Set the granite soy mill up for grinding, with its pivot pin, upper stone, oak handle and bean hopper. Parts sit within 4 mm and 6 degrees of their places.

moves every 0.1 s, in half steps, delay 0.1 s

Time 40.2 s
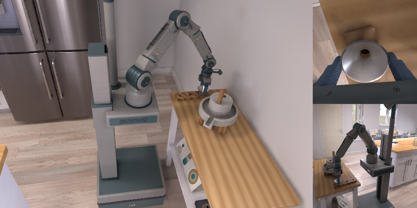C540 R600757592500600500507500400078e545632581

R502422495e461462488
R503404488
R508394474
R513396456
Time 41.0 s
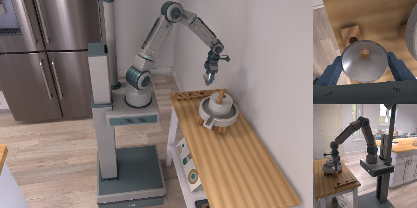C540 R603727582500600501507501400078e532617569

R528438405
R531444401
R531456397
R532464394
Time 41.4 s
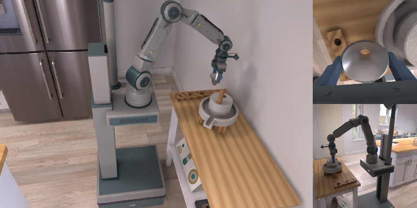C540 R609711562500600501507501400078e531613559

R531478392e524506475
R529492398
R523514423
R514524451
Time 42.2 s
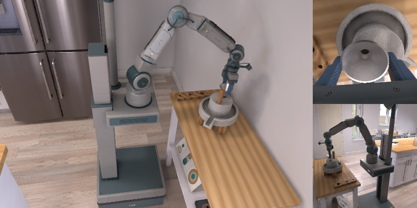C540 R617710534500600500507500400078e539615552

R500500500
R498502501
R498506501
R500510500
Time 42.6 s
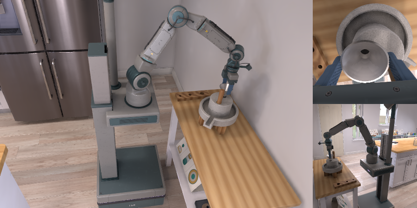C540 R616710534500600500507500400078e539615552

R500512500
R500512500
R500512500
R500510500
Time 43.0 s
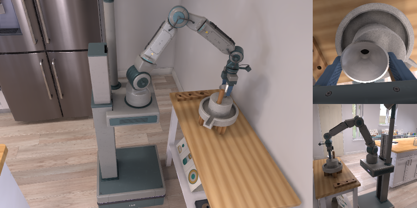C540 R616712534500600500507500400078e539616552

R500512500
R500512500
R500512500
R500508500
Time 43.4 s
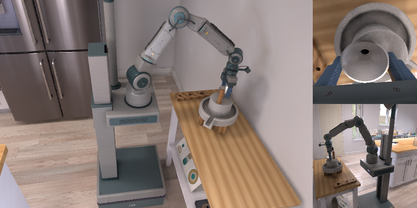C540 R616715534500600500507500400078e540617553

hold
hold
R499504498500500500520
hold
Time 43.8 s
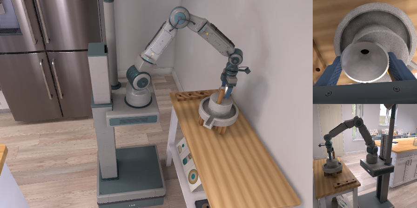C540 R617716534500600500507500400081e541617553

hold
hold
R500486500
R500466500
R498436501
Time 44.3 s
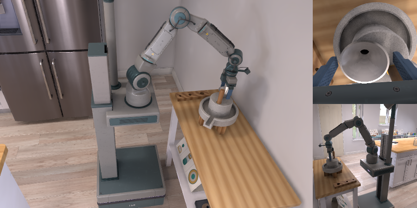C540 R616716534500600500507500400098e541617553

R494406501
R479394501
R453398500
R436422501
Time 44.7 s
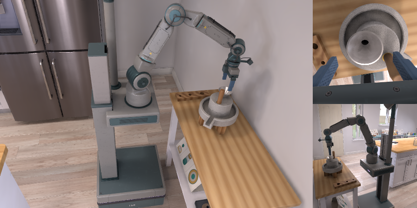C540 R615699534500600500507500400098e533612550

R436448501
R456476501
R478492500
hold
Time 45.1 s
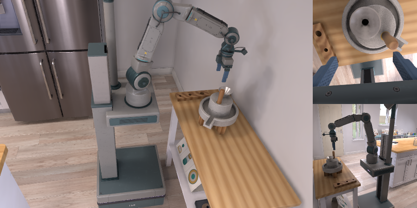C540 R603688535501600500507500400098e519606545

R500500500
hold
hold
hold
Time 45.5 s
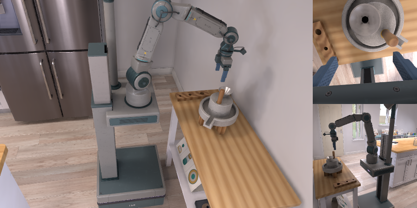C540 R603688535500600500507500400098e519606545

hold
hold
hold
hold
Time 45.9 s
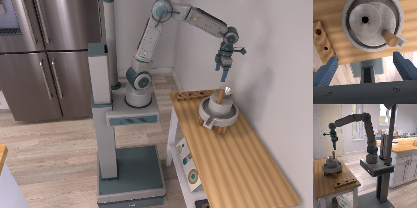C540 R603688535500600500507500400098e519606545

hold
hold
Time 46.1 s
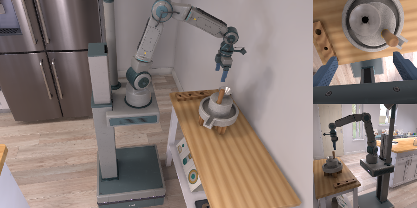C540 R603688535500600500507500400098e519606545

hold
hold
hold
hold
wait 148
done
